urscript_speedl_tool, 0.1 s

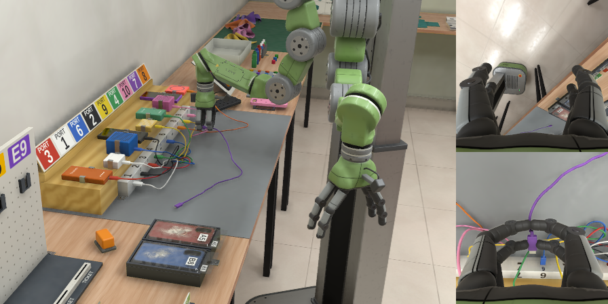R -57 818 2040, 4 100 -1, -15 0 -99, 0, tips 18 -7 132, 18 5 131, -18 14 130, -18 -13 130. L 266 638 1092, 0 100 0, -93 0 -38, 126, tips 18 74 147, 18 -74 147, -18 -74 147, -18 74 147. Base. Camera 893, 1 41 91, 100 -3 0

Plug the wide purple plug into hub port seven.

speedl(in_tool([-0.081, -0.153, 0.061, -0.03, 0.03, 0.18]), a=5) # right
rq_move(255) # right
set_thumb([0.000, 0.000, 0.000]) # right
set_index([0.000, 0.000, 0.000]) # right
set_middle([0.000, 0.000, 0.000]) # right
set_ring([0.000, 0.000, 0.000]) # right
speedl(in_tool([0.000, 0.000, 0.000, 0.00, 0.00, 0.00]), a=5) # left
rq_move(0) # left
set_thumb([0.000, 0.000, 0.000]) # left
set_index([0.000, 0.000, 0.000]) # left
set_middle([0.000, 0.000, 0.000]) # left
set_ring([0.000, 0.000, 0.000]) # left
set_base([0.000, 0.000, 0.00])
